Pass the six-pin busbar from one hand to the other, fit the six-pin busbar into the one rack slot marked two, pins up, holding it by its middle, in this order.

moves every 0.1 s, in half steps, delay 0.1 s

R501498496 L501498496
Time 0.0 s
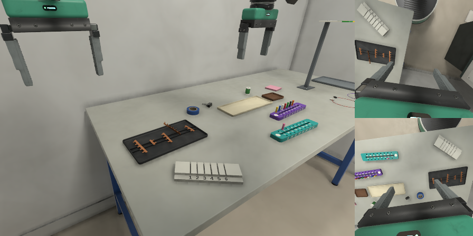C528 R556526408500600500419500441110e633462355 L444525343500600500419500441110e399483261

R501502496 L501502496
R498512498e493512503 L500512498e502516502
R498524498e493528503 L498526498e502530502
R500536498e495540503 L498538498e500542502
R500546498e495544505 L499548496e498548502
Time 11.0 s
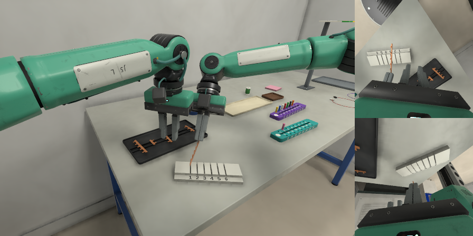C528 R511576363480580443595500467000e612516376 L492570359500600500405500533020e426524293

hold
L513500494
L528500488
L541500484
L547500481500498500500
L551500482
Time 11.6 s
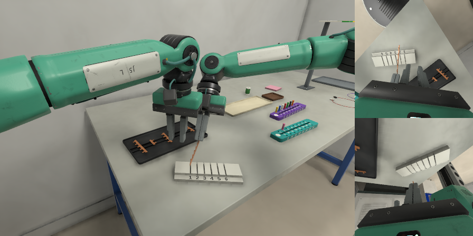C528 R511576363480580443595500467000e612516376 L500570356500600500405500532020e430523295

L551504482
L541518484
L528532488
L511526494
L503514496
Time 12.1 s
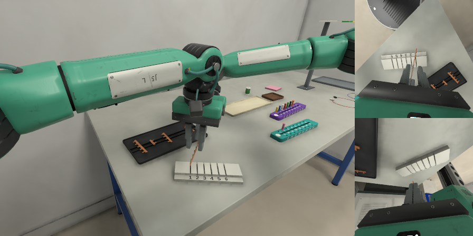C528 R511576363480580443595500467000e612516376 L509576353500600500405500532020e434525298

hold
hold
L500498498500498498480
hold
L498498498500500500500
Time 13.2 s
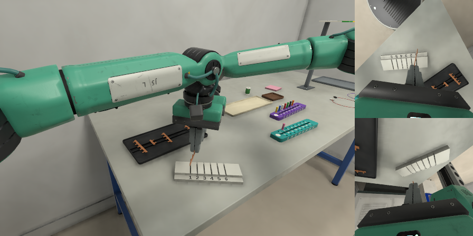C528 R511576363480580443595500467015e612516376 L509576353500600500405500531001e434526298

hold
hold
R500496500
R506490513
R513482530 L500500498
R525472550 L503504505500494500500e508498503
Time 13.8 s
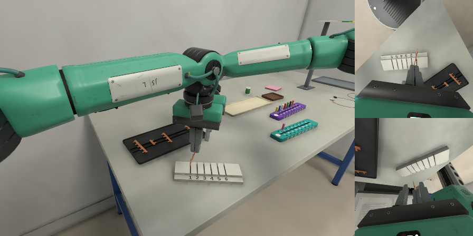C528 R512575366480580443595500467031e613516376 L509576353500600500405500531001e434526298

R534466566 L508512511500488500500
R541468571 L512524516500482500500
R544470568 L511540518500474500500
R538476553 L510550514500472500500
R529482537 L505550507502472500500
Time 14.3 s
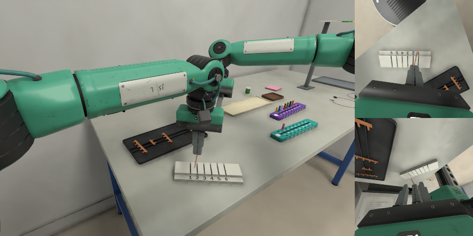C528 R522567384480579443594500467031e618517374 L512584358500600499401500516001e438529301

R515490519 L500536500502482500500
L499520496
hold
L500500498
hold
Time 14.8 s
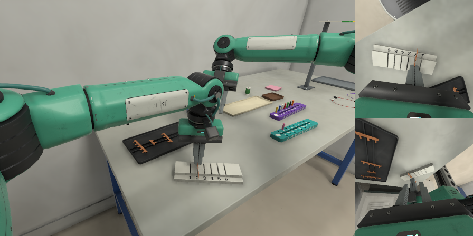C528 R525566388480580443595500467031e618517374 L512591358500600500400500505001e438532302

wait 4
R496496497
hold
R499498496
hold
hold
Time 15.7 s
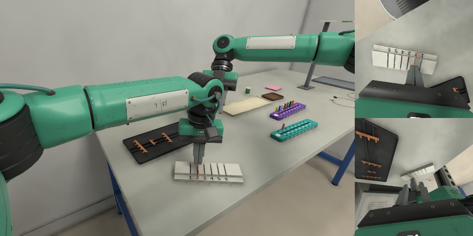C528 R525566387480580443595500468031e618516374 L512591358500600500400500505001e438532302

hold
L498502498
L498508498
L498510498
L498508498
L498504498
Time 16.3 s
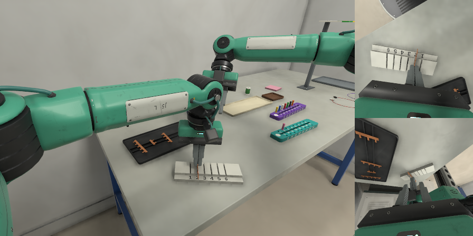C528 R525566387480580443595500468031e618516374 L512593358500600500400500505001e438533302

L500504498
L500504498
L501506496
L499506496
L498506498
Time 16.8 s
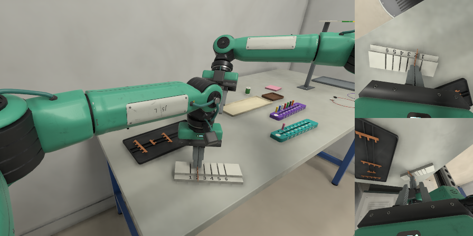C528 R525566387480580443595500468031e618516374 L512594358500600500400500505001e438534302

L500506498
L500504498
L500502498
L498498498
hold
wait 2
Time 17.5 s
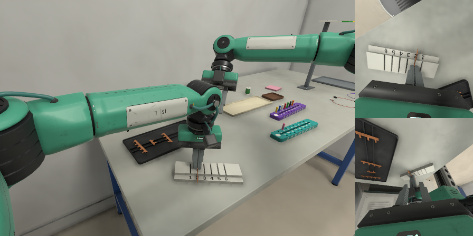C528 R525566387480580443595500467031e618517374 L512595358500600500400500505001e437534302

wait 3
L500496498500500500513
hold
L500492498500500500516
L501480496
L501464496500500500540
L499442492500500500540
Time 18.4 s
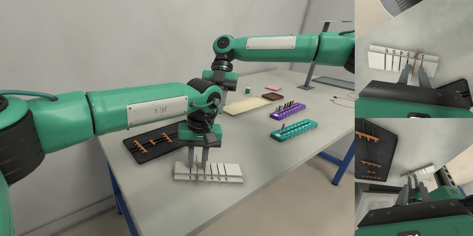C528 R525566387480580443595500468031e618516374 L512593358500600500400500505035e438532302

L498424488500500500540
L495414481500500500540
L495416479500500500524
L497428481
L498446486
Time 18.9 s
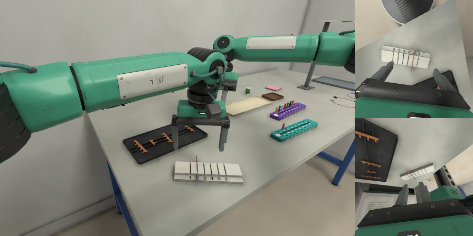C528 R525566387480580443595500468031e618516374 L511573355500600500400500505110e437522298

L498470490
hold
hold
L500498498
L500498498
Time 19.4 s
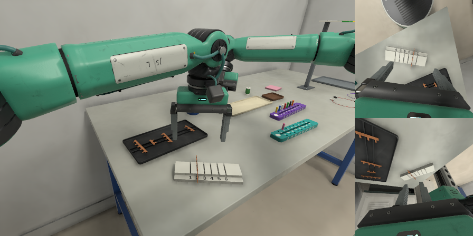C528 R525566387480580443595500467031e618516374 L511567353500600500400500505110e436520298

hold
hold
hold
hold
hold
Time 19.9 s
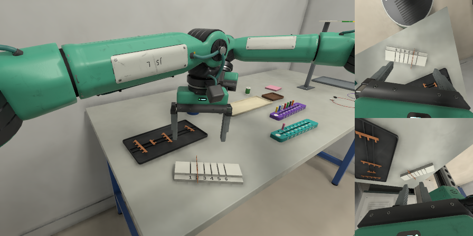C528 R525566387480580443595500468031e618516374 L511567353500600500400500505110e436520298

done
